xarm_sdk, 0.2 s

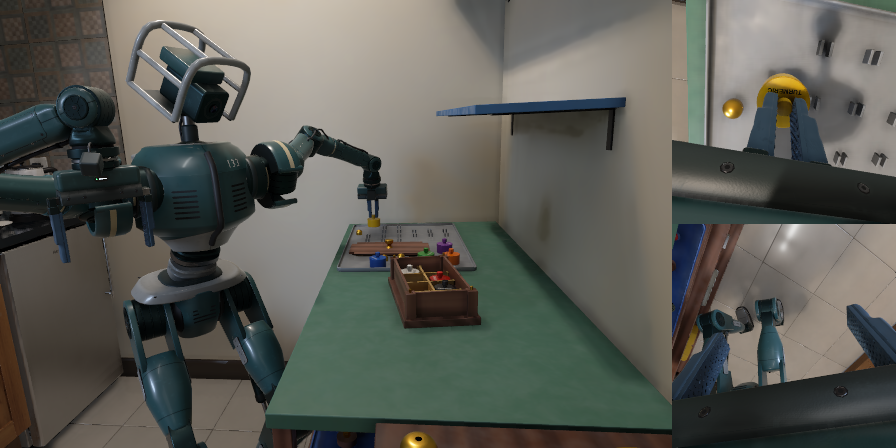R 372 -272 270, 0 0 -100, 0 -100 0, 110. L -191 774 79, -15 16 -98, 74 67 -1, 14. Base. Camera 1141 -403 443, -78 58 -22, 60 79 -5
right.set_servo_cartesian([371.6, -272.4, 270.0, 180.0, 0.0, 0.0])
right.set_gripper_position(850)
left.set_servo_cartesian([-191.1, 773.7, 78.8, -179.6, -12.6, 131.9])
left.set_gripper_position(106)
base.move(0.0, 0.0, 0.0)

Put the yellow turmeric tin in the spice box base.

right.set_servo_cartesian([371.5, -272.5, 270.0, 180.0, 0.0, 0.0])
left.set_servo_cartesian([-136.5, 754.7, 86.8, -179.6, -12.6, 124.9])
left.set_gripper_position(75)
